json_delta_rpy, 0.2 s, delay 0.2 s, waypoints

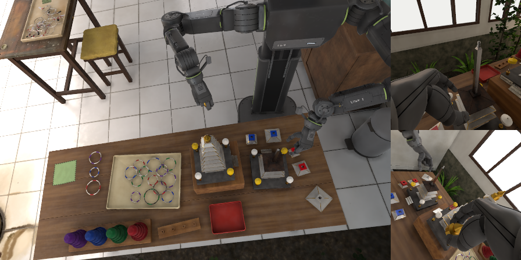R 372 -373 1174, 0 0 -100, 89 45 0, 19, tips 13 24 104, 19 55 105, 6 56 105, -9 36 47, -18 35 43. L 511 -44 1030, 3 -57 -82, -100 -5 0, 28, tips 12 -11 104, 12 -67 105, 5 -36 62, -8 -34 55, -18 -33 50. Base. Camera 896 -281 2073, -41 -14 -90, -3 99 -14

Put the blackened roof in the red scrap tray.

{"right": {"position": {"x": -0.1, "y": 0.0, "z": -0.6}, "rotation": {"roll": -0.3, "pitch": -0.1, "yaw": 0.2}, "grip": 0.04, "thumb": {"thumb_x": -1.0, "thumb_y": 8.0, "thumb_z": -2.0}, "index": {"index_x": -0.5, "index_y": -3.7, "index_z": -1.1}, "middle": {"middle_x": 0.0, "middle_y": -4.4, "middle_z": -1.4}, "ring": {"ring_x": -0.2, "ring_y": 0.2, "ring_z": -0.3}, "little": {"little_x": 0.5, "little_y": -0.5, "little_z": 0.4}}, "left": {"position": {"x": 40.5, "y": -26.8, "z": -9.8}, "rotation": {"roll": 0.3, "pitch": -0.3, "yaw": 0.1}, "grip": 0.34, "thumb": {"thumb_x": 0.1, "thumb_y": -0.2, "thumb_z": 0.0}, "index": {"index_x": 0.0, "index_y": -0.2, "index_z": 0.0}, "middle": {"middle_x": 0.0, "middle_y": -0.2, "middle_z": -0.3}, "ring": {"ring_x": 0.0, "ring_y": 0.0, "ring_z": 0.1}, "little": {"little_x": 0.3, "little_y": 0.0, "little_z": -0.8}}, "base": {"forward": -0.1, "left": -0.1, "turn_left": 0.0}}
